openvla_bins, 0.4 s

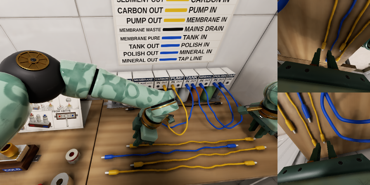R 477 162 488, 19 76 62, -4 -62 78, 21. L -10 184 464, -38 73 57, 5 63 -78, 21. Base. Head -5 39. Camera 490, 0 -78 -63

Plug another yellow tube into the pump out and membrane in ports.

127 150 144 128 126 126 50 124 148 145 128 126 128 49 128 128 128 128 128
